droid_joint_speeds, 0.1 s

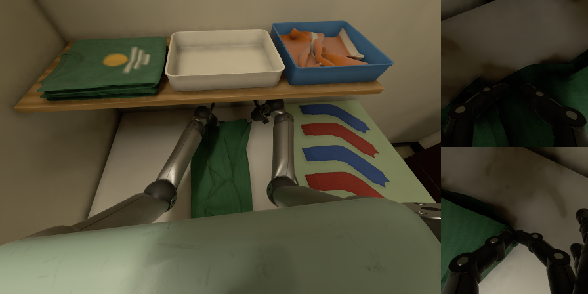R joints 22 -3 18 83 -35 -76 80, 681 -244 801, 47 17 -87, 46 -88 8, 0, tips 0 -10 146, 23 78 145, 0 6 148, -23 77 145. L joints 27 -10 -22 66 0 -62 86, 699 -26 771, 50 -19 -85, -47 -88 -7, 11, tips 0 15 145, 23 -102 129, 0 -14 147, -23 -102 130. Torso joints 746. Base. Head -6 59. Camera 122 -8 1458, 51 -6 -86, -11 -99 0

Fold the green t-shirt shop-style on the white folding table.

[0.00, -0.02, 0.02, 0.01, 0.02, -0.03, 0.03, 1.00, 0.000, 0.000, 0.000, 0.000, 0.000, 0.000, 0.000, 0.000, 0.000, 0.000, 0.000, 0.000, 0.00, 0.00, 0.00, 0.00, 0.00, 0.00, 0.00, 0.89, 0.000, 0.000, 0.000, 0.000, 0.000, 0.000, 0.000, 0.000, 0.000, 0.000, 0.000, 0.000, 0.000, 0.000, 0.000, 0.00, 0.00, 0.00]
